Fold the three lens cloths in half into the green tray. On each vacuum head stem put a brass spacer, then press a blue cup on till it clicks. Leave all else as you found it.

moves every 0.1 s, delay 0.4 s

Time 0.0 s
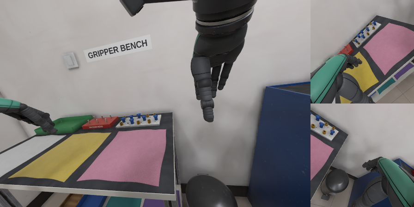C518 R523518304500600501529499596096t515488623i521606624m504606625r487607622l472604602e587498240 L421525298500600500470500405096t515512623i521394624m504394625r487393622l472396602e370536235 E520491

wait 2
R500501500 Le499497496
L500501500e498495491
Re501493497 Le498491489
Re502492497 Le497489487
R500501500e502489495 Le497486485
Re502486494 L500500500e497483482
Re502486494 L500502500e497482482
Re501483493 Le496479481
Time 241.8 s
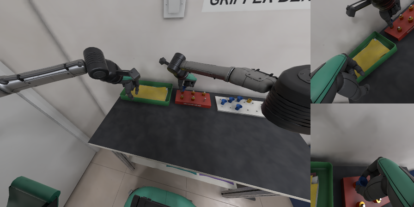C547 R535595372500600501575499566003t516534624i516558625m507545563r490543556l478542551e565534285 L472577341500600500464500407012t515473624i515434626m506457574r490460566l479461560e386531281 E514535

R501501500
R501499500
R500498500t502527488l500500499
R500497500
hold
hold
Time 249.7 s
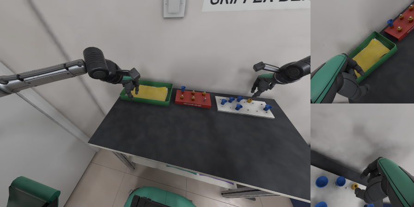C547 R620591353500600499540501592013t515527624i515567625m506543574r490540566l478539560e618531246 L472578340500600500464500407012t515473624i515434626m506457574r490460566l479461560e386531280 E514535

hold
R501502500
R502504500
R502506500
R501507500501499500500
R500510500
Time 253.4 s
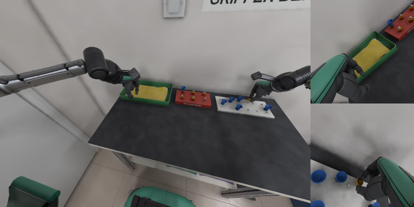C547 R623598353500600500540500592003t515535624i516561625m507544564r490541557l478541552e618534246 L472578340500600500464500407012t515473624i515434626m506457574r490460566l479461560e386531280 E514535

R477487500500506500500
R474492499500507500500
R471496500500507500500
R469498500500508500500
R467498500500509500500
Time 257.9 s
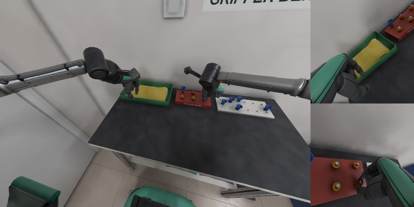C547 R561597352500600500575500566003t515535624i515561625m507545563r490543556l478541551e597531271 L472578340500600500464500407012t515473624i515434626m506457574r490460566l479461560e386531280 E514535

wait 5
R500501500
hold
hold
Rt502512496i502488496
Rt501504499i501496499
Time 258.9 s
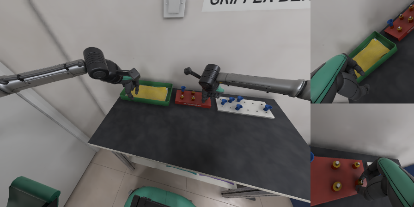C547 R561598352500600500575500566003t515535624i515561625m507545563r490543556l478541551e597532271 L472578340500600500464500407012t515473624i515434626m506457574r490460566l479461560e386531280 E514535

Rt500499500i500501500
Rt500499500i500501500
Rt500499500i499502500
Rt500498500i499502500
Rt500494500i499506500m500500502r500499501l500499501
Rt500493500i500507500r500500503l500499504
Rt500495500i500507500m500499507r500499504l500499503
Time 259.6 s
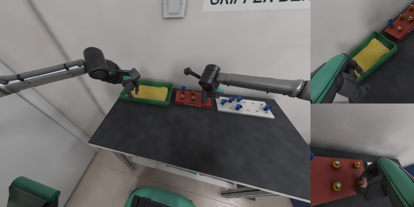C547 R561598352500600500575500566006t515533624i516562625m507545563r490543556l478541551e597532271 L472578341500600500464500407012t515473624i515434626m506457574r490460566l479461560e386531281 E514535

Rt500498500i500505500m500499504r500497505l501499505
Rm499500506r500497504l501499504
Rm499500506r500499506l501499504
Rt500504499i500498500r500501504
Rt501511498i501491499m501500500r500501500l501500500
R500499500t502516496i502484497m500500497r500500497l501500497
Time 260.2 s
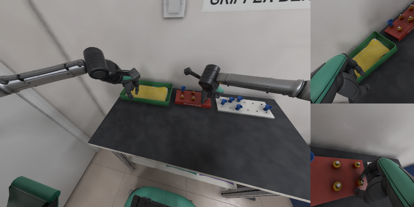C547 R561598352500600500575500566016t515526624i515570625m507544568r490542560l478540554e597532271 L472578340500600500464500407012t515473624i515434626m506457574r490460566l479461560e386531280 E514535

R500497500t501514496i502485496r500500497
R500494500t500491502i499505502m500500502r500500502l500500502
R500490500t499488502i498507502m500500502r500500502l500500502
R500486500t499488502i498508502m500500502r500500502
R500483500t500496500i500502500m500500501r500500501l500500501
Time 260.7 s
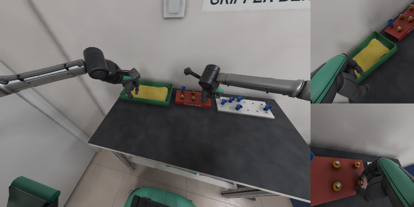C547 R561598352500600500575500566007t515532623i516566624m507544573r490540565l479539558e597532271 L472578340500600500464500407012t515473624i515434626m506457574r490460566l479461560e386531280 E514535

R500482500t500501500m500500501
R500488500
Rt500502500
hold
hold
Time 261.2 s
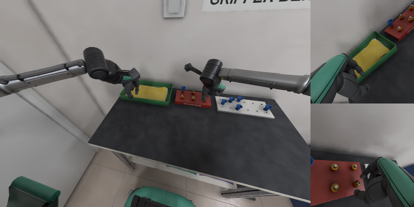C547 R561593352500600500575500566018t514523625i515569626m506543573r490540565l479539559e598530271 L472578340500600500464500407012t515473624i515434626m506457574r490460566l479461560e386531280 E514535

R506498498500499500500t500496500i499503500
R511497496500498500500
R517496495500497500500i500503500
R519497494500496500500
R523498492500495500500
R526499491500495500500
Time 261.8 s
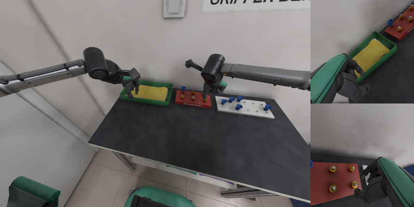C547 R561590352500600500575500566016t515525624i515568625m506543574r490540566l479539560e598528270 L472578340500600500464500407012t515473624i515434626m506457574r490460566l479461560e386531280 E514535

R530500491500494500500
R532501490500493500500
R533502489500492500500
R533503489500492500500
R531504491500494500500
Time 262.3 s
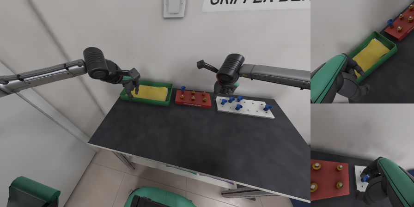C547 R573589348500600500570500572021t515522624i515572625m506543574r490540566l479539560e607527263 L472578340500600500464500407012t515473624i515434626m506457574r490460566l479461560e386531280 E514535

R528505492500496500500
R523505493
R520505493
R516506494
R513506495
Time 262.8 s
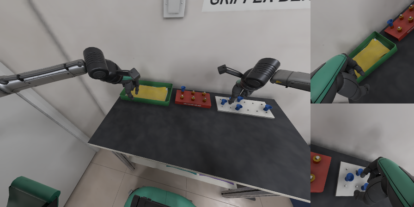C547 R589590344500600500560500580021t515522624i515572625m506543574r490540566l479539560e617528249 L472578341500600500464500407012t515473624i515434626m506457574r490460566l479461560e386531280 E514535

R507504498
R502501500
hold
hold
hold
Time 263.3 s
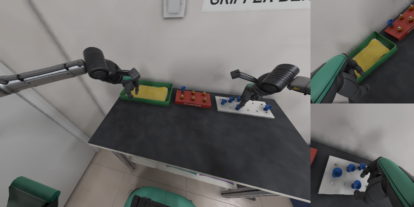C547 R599593340500600500558500581021t515522624i515572625m506543574r490540566l479539560e620530243 L472578340500600500464500407012t515473624i515434626m506457574r490460566l479461560e386531280 E514535

hold
R500499500
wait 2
R500501499
R501504499
R501507499500500501500
R501508499
R501509499
R500511499
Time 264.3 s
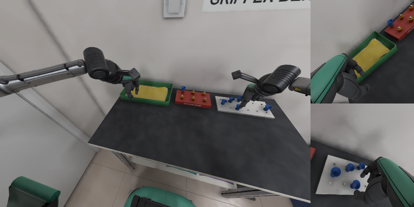C547 R600593340500600500558500581021t515522624i515572625m506543574r490540566l479539560e620530243 L472578340500600500464500407012t515473624i515434626m506457574r490460566l479461560e386531280 E514535

R500511500
R500509500
R500507500
R499505500
R500503500
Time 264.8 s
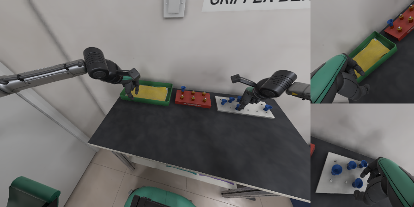C547 R600598340500600500558500581021t515522624i515572625m506543574r490540566l479539560e620532243 L472578340500600500464500407012t515473624i515434626m506457574r490460566l479461560e386531280 E514535

hold
hold
Rt500504500i499497500
Rt500506500i499495500
Rt500506500i500495500
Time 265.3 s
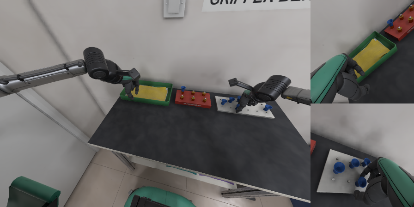C547 R600602340500600500558500581021t515522624i515572625m506543574r490540566l479539560e620533243 L472578340500600500464500407012t515473624i515434626m506457574r490460566l479461560e386531280 E514535

Rt500505500i500494500
Rt500505500i500494500
Rt500504500i500494500
Rt500504500i501494500
Rt500505500i501494500
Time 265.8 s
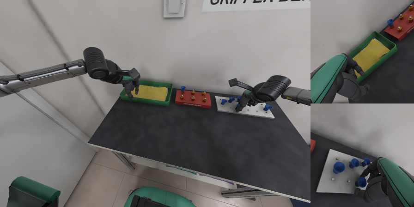C547 R600602340500600500558500581013t515527625i515567626m506543574r490540566l479539560e620533243 L472578340500600500464500407012t515473624i515434626m506457574r490460566l479461560e386531280 E514535

Rt500501499i500497499
Rt501506498i501493498m500500499r500500499l500500499
Rt501510497i502490496m500500497r500500497l501500497
Rt501512496i502489496
Rm500500497r500500497l501501497
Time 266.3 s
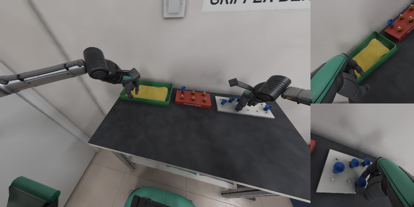C547 R600602340500600500558500581005t515532625i516561626m506543574r490540566l479539560e620533243 L472578340500600500464500407012t515473624i515434626m506457574r490460566l479461560e386531280 E514535

Rt501512497m500500497r500500497l501500497
Ri501489497m500500497r500500497l500500498
Rt502510497m500500497r500500497l500500498
hold
Rm500500497r500501497l500501498
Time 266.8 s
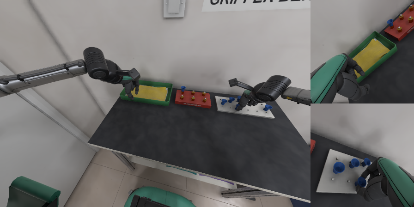C547 R600602340500600500558500581003t515534624i516559625m506544570r490540562l479539556e620533243 L472578340500600500464500407012t515473624i515434626m506457574r490460566l479461560e386531280 E514535

hold
R500498499m500500497l500501498
R499493500
R499487500m500501498r499501499l500501499e501492498
R500484500
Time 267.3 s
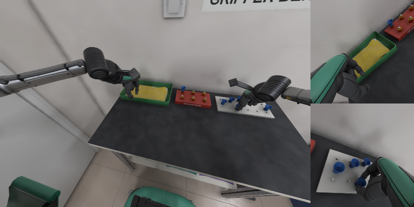C547 R600602340500600500558500581002t515534624i516558625m507544567r490540559l479540553e620533243 L472578340500600500464500407012t515473624i515434626m506457574r490460566l479461560e386531280 E514535

R500483500
R498483500r500502499
R495483502500501500500
R487485504500502500500
R480486506500503500500
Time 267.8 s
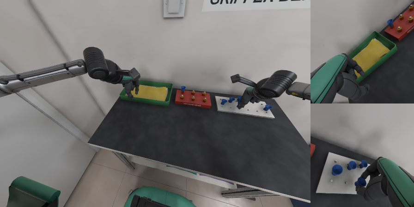C547 R600597340500600500558500581002t515534624i516558625m507545563r490541557l478541551e620531243 L472578340500600500464500407012t515473624i515434626m506457574r490460566l479461560e386531280 E514535

R475490507500503500500
R474494507500503500500
R472498507499503499500
R470499508499504499500
R468499509500504500500
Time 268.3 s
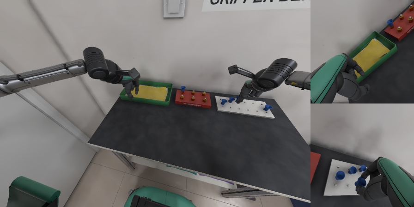C547 R594589342500600500561500579002t515534624i516558625m507545563r490543556l478541551e619528245 L472578340500600500464500407012t515473624i515434626m506457574r490460566l479461560e386531280 E514535

R466498510500505500500
R464498510500505500500
R463498511500505500500e476496526
R462499510500504500500
R463499510500504500500
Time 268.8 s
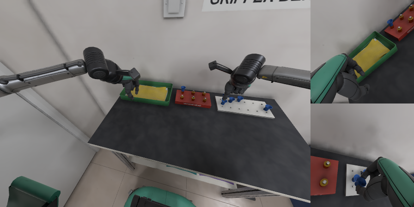C547 R579588346500600500566500575002t515534624i516558625m507545563r490543556l478541551e612527256 L472578340500600500464500407012t515473624i515434626m506457574r490460566l479461560e386531280 E514535

R464499510500504500500
R466499510501503500500
R468500509501502500500
R471500508500502500500
R474499507
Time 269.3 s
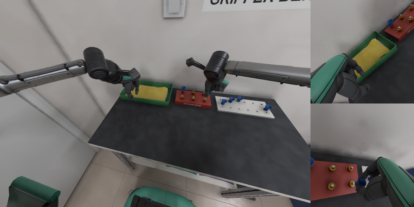C547 R559587351500600499572500569002t515534624i516558625m507545563r490543556l478541551e600527269 L472578340500600500464500407012t515473624i515434626m506457574r490460566l479461560e386531280 E514535

R476499506
R478500506
R481501505501501500500
R483503504
R485505504
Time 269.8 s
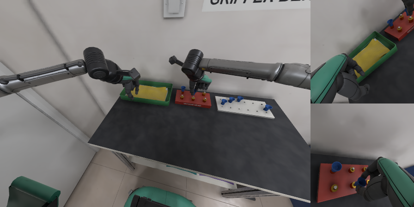C547 R544587356500600499575500567002t515534624i516558625m507545563r490543556l478541551e586528278 L472578340500600500464500407012t515473624i515434626m506457574r490460566l479461560e386531280 E514535

R486507504
R488507503
R492504502
hold
hold
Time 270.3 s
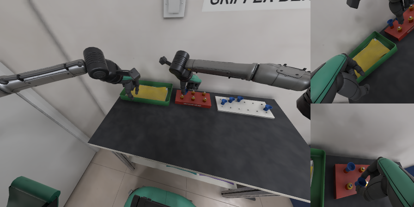C547 R534589358500600500575500566003t515534624i516558625m507545563r490543556l478541551e577529282 L472578340500600500464500407012t515473624i515434626m506457574r490460566l479461560e386531280 E514535

hold
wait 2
R502500500
R504501500
R503502500
R501502499
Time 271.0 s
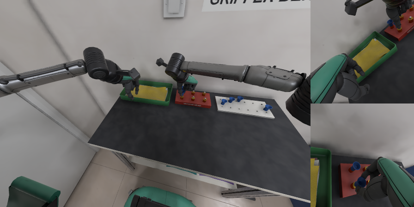C547 R531590359500600500575500566004t515532624i516558626m507545563r490543556l478541551e574530283 L472578340500600500464500407012t515473624i515434626m506457574r490460566l479461560e386531280 E514535

R500503499
R500503500t503511497
R500503500
R500503500
R500504500
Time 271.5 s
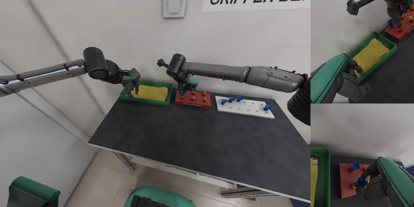C547 R532591359500600500575500566004t515532624i516559626m507545563r490543556l478541551e575530283 L472578340500600500464500407012t515473624i515434626m506457574r490460566l479461560e386531280 E514535

R500504500
R500504499
R500503500
R500502500
hold
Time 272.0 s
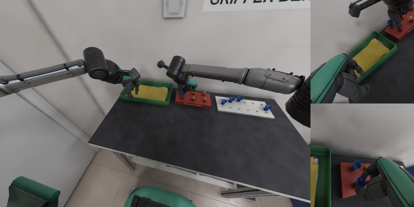C547 R532593359500600500575500566005t516532624i516558626m507545563r490543556l478541551e574531283 L472578340500600500464500407012t515473624i515434626m506457574r490460566l479461560e386531280 E514535

hold
Rt501519494i503483493r500500501
R501502500t502528489i505475488
R500503500t503528489i505474488
R500503500t503529489i505475488r500500499
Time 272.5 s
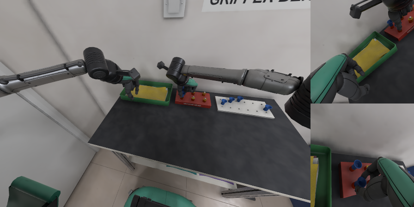C547 R532594359500600501575500566005t516532624i516558626m507545563r490543556l478541551e574532283 L472578341500600500464500407012t515473624i515434626m506457574r490460566l479461560e386531281 E514535

R500504500
Rt504528489
R500505500
hold
R501506500
R501507500
hold
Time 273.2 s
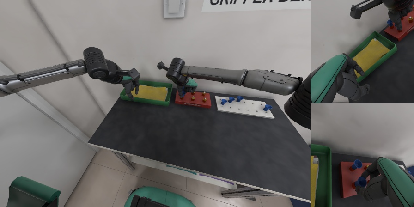C547 R532594359500600501575499566003t515533624i516557625m507545563r490543556l478541551e574532283 L472578341500600500464500407012t515473624i515434626m506457574r490460566l479461560e386531281 E514535

R500508500
hold
R500509500
hold
R500510500
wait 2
R500501501
hold
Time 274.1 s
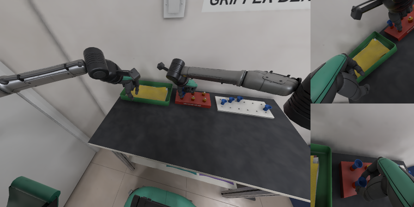C547 R532595359500600501575499566003t515533624i516557625m507545563r490543556l478541551e574532283 L472578341500600500464500407012t515473624i515434626m506457574r490460566l479461560e386531281 E514535

hold
hold
hold
hold
R500501500
R501500500
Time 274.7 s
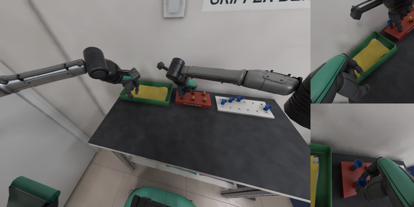C547 R532594359500600501575500566003t515533624i516557625m507545563r490543556l478541551e574532283 L472577341500600500464500407012t515473624i515434626m506457574r490460566l479461560e386531281 E514535

R500499500
R500498501
R500498501
R500497500
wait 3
R500499499
hold
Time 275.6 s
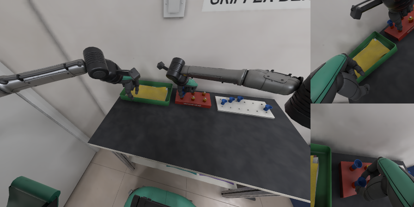C547 R532594359500600500575500566003t515533624i516557625m507545563r490543556l478541551e574532283 L472577340500600500464500407012t515473624i515434626m506457574r490460566l479461560e386531280 E514535

R500499499
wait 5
Rt504527489i504476489
Rt502513496i502488496
Rt499500500i499500500
Rt499499500i499501500
Rt500498500
Ri500501499
Rt500497500i499502499
Rt500492500i499510500m500501503r500498503l501498502
Rt499492500i499512500m500500505r500498506l501498505
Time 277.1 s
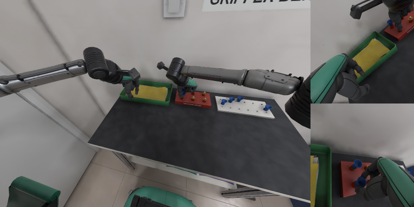C547 R532594359500600500575500566006t516532625i516559626m507545563r490543556l478541551e574532283 L472578340500600500464500407012t515473624i515434626m506457574r490460566l479461560e386531280 E514535

R500500500i500508500m500497506r500498506l500499504
Ri500503500m500499506r500500502l500499503
Rm499500505r500500502l500500502
Rm499501504r500500502
Rl500500502
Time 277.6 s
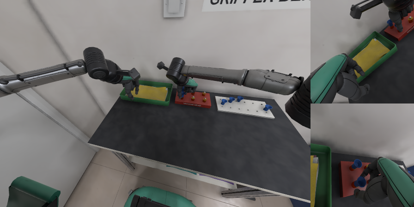C547 R532594359500600500575500566020t515523625i515570625m507545567r490541560l479539554e574532283 L472578340500600500464500407012t515473624i515434626m506457574r490460566l479461560e386531280 E514535

Rr500500502
Rm500500501r500500502l501500502
Rr500500502
hold
Rl500500501
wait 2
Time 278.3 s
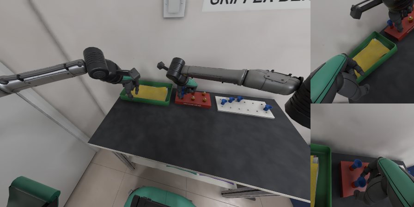C547 R532594359500600500575500566021t515522624i515572625m506544574r490540565l479539559e574532283 L472578340500600500464500407012t515473624i515434626m506457574r490460566l479461560e386531280 E514535

R500497500
R500494500
R500490501
R500488500
R500484500
R501481500
R501484500
hold
